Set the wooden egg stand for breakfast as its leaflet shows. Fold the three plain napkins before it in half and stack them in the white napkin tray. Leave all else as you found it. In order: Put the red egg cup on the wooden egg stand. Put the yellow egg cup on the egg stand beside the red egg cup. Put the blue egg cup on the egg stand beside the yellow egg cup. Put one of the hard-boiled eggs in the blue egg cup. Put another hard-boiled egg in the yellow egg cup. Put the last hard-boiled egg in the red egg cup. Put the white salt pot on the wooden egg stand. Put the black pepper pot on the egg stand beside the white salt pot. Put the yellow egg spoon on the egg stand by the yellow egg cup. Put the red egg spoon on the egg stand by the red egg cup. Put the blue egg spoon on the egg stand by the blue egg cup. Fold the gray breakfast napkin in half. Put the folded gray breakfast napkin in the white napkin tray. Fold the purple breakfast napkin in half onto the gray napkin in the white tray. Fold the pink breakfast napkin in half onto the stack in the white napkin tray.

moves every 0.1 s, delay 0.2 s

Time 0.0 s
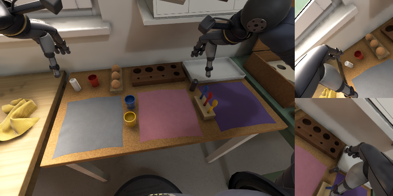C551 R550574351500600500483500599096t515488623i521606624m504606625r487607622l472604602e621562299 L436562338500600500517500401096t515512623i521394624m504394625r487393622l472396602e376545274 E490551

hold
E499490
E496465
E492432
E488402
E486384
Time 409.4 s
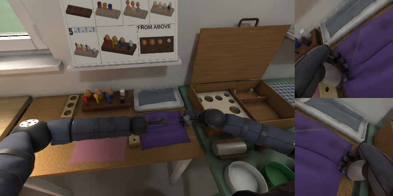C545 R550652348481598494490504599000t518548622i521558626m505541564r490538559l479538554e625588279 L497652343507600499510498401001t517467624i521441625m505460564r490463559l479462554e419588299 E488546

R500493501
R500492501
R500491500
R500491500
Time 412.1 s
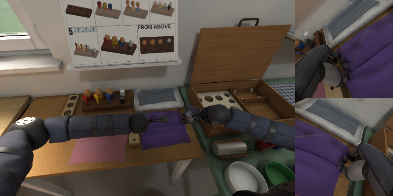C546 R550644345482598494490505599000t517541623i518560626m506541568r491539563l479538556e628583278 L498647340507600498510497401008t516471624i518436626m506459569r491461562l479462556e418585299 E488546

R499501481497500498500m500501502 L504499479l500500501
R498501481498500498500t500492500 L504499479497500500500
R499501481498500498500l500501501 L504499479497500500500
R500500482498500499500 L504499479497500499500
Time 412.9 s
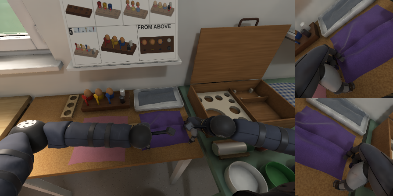C546 R549645329486598487490512599041t515508625i515586626m506543574r491540566l478539559e630579275 L502645322510599490510489401041t516492624i515414626m506457575r490460566l479462559e419588299 E488546

R500507494499500499500 L501507494
R500508497 L501507498
R500509500 L500508500
R499509500 L500509500
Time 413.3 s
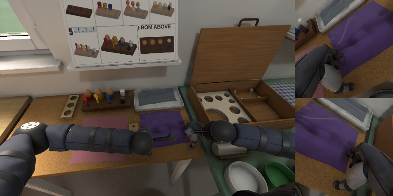C546 R549647325488598485490514599041t515508625i515586626m506543574r491540566l478539559e630580274 L503648318510599488510487401041t516492624i515414626m506457575r490460566l479462559e420590298 E488546

R500508500 L500508500
R500506500 L500506500
R500504499 L500504499
R500503497 L500503498
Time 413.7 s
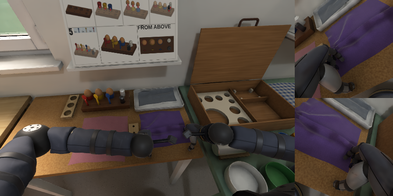C546 R549651325488598485490514599041t515508625i515586626m506543574r491540566l478539559e630582274 L503651318510599488510487401041t516492624i515414626m506457575r490460566l479462559e420592297 E488546

R500503495 L500503497
R501503494i500499500 L500503495499500500500i500501500
R501503492i500497500 L500503494
R501503491i500495500 L500503493i500504500
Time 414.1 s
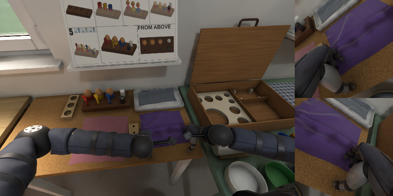C545 R549651324488598486490513599043t515508625i515589625m506543574r491540566l478539559e630581274 L503651318510599489510488401042t516492624i515413625m506457575r490460566l479462559e420593297 E488546

R501502490i500493500 L500503492
R501502489i501491501 L500503491i500507500
R501502490i501491501 L501503491i500509500
R501502490 L501503492t499500500i500510500
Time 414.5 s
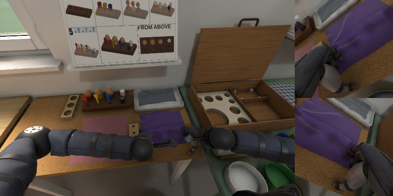C546 R550651321488598486490513599043t515508625i515589625m506543574r491540566l478539559e631580272 L503651315510599490510489401044t516492624i515409625m506457575r490460566l479462559e420593296 E488546

R501502490i500492500 L501502492i500510500e501499501
R502502490i500492500 L501502491i500510501
R502502490 L500502492
R501502490 L500502492i501507501
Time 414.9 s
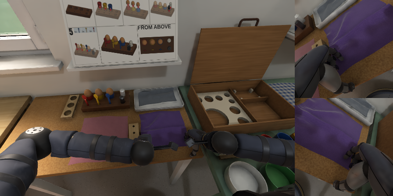C546 R550651317488598486490513599042t515508625i515586625m506543574r491540566l478539559e632578271 L504652312510599489510488401041t515492624i515415625m506457575r490460566l479462559e421593296 E488546

R501502490 L500503492
R501502490499500500500 L501503492i501506500
R501502491 L501503492
R501502493i500496500 L500503493
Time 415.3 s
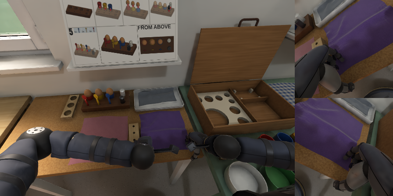C546 R551652314488598486490513599041t515508625i515584625m506543574r491540566l478539559e633576271 L504651310510599490510489401041t515492624i515414626m506457575r490460566l479462559e421594296 E488546

R501502495 L500503495
R501502496
Ri500497500
L500503497
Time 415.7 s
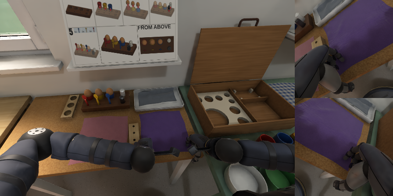C546 R551652312487598486490512599041t515508625i515584625m506543574r491540566l478539559e633575270 L504651309510599490510489401041t515492624i515415626m506457575r490460566l479462559e421595296 E488546

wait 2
R501501498t500506500i500494500 L500502497t500492500i500501500
R501499498t500510500i500495500 L500500497t500496500i500504500
R501496499i500495500 L499496498t501486499i501516499m500500498r500500498l500499499
R500491502t500502500i500495500 L498492501t500497500i500507500m500499500r499500500l500499501
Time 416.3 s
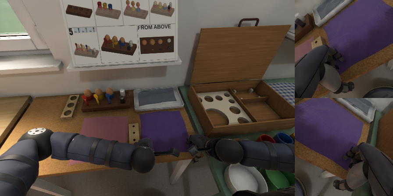C546 R551651312488598486490513599034t515513625i515581625m506543574r491540566l478539559e633575270 L504651308510599489510488401037t515487624i515414625m506457575r490460566l479462559e421595296 E488546

R500490508501500500500t500502500i500495500 L497491508500500500500t500497500i500505500r500500501
R500492515t501506499i501492499r500500499 L497492514501500500500t500496500i500506500m500500501r500500501l501500501
R499495524502500501500t500502500i500498500r499500500 L496494522502500500500t501483497i502519496m500500497r500500498l501500498e496490504
R497498530503500502500t501508499i501491499m500500499r500500499 L496497529503500500500t500497500i500503500m500501500r499500500l501500500e495489504
